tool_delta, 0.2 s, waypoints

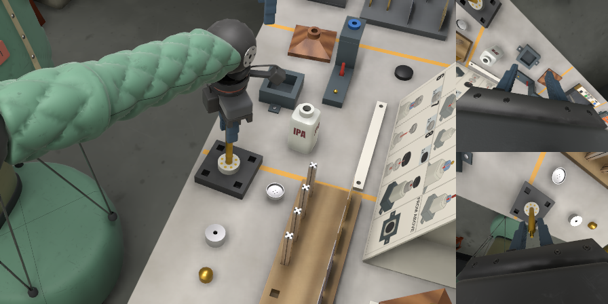R 4 942 801, 0 100 -1, 35 -1 -94, 23. L 76 832 1022, 0 100 0, -14 0 99, 56. Camera 1873, 0 78 62, 100 0 0

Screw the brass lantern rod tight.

R500500499500500449500 L500500500
